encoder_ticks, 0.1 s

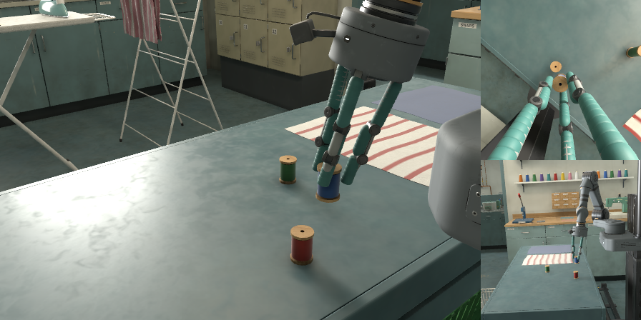R joints 61 -110 18 146 43 2 100, 329 90 130, 16 21 -96, 98 -11 14, 32. Torso joints 750. Camera -44 506 395, 74 -53 -41, -60 -80 -3
2742,801,2251,3707,2543,2066,3188,32,750

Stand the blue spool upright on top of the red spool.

2746,804,2253,3702,2566,2077,3151,0,750
